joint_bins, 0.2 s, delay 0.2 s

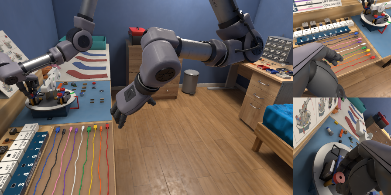R joints 15 1 60 -27 -105 127, 382 -369 139, -11 2 -99, -63 -78 5, 16, tips 9 31 124, 22 63 125, 5 62 125, -12 43 56, -28 40 51. L joints -35 26 138 51 -86 0, 180 211 268, -53 -26 -81, -77 55 32, 96, tips 15 12 123, 26 -105 124, 5 -106 125, -16 -106 122, -40 -102 103. Torso joints 772. Base. Camera 493 598 568, -60 -65 -46, -75 66 5

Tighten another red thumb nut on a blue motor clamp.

128 129 128 130 128 130 53 128 126 128 128 128 128 128 130 128 128 128 128 128 128 128 128 127 128 128 127 128 255 128 128 128 128 128 128 128 128 128 128 128 128 128 128 128 128 128 128 128
